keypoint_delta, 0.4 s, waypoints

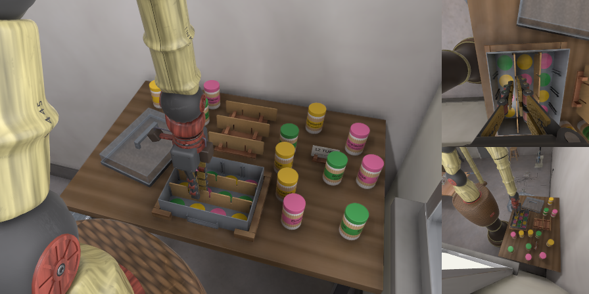R -87 712 536, 1 100 1, 30 -1 95, 8. Base. Camera 766, -3 72 69, 100 4 0

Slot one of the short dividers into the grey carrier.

R500500500496500487504500514 B500500500
